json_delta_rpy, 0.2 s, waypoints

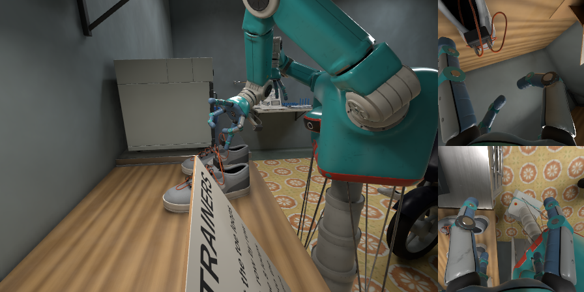R 306 -200 274, 0 2 -100, -94 34 1, 126, tips 0 -73 123, 73 0 123, 0 73 123, -73 0 123. L 406 244 223, 43 74 -51, -90 37 -22, 29, tips 0 22 111, 96 0 108, 0 -21 111, -96 0 109. Base. Camera 207 803 364, 31 -90 -30, -95 -32 -3

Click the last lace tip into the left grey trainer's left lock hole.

{"right": {"position": {"x": -0.1, "y": 0.0, "z": 0.3}, "thumb": {"thumb_x": 0.0, "thumb_y": 0.2, "thumb_z": 0.0}, "index": {"index_x": 0.4, "index_y": 0.0, "index_z": 0.0}, "middle": {"middle_x": 0.0, "middle_y": -0.1, "middle_z": 0.1}, "ring": {"ring_x": 0.1, "ring_y": 0.0, "ring_z": 0.1}}, "left": {"position": {"x": 11.4, "y": 13.3, "z": 5.0}, "rotation": {"roll": -19.6, "pitch": 4.5, "yaw": 13.4}, "grip": 0.24, "thumb": {"thumb_x": 0.0, "thumb_y": 0.2, "thumb_z": 0.0}, "index": {"index_x": 0.3, "index_y": 0.0, "index_z": -0.4}, "middle": {"middle_x": 0.0, "middle_y": -0.4, "middle_z": 0.0}, "ring": {"ring_x": -0.1, "ring_y": 0.0, "ring_z": -0.1}}, "base": {"forward": 0.2, "left": 0.0, "turn_left": 0.0}}
